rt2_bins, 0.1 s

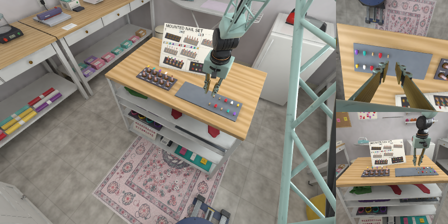R 734 373 113, 13 2 -99, -1 100 1, 28. Camera 43 248 778, 52 31 -80, 51 -86 0

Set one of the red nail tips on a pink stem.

0 126 116 122 128 129 129 214
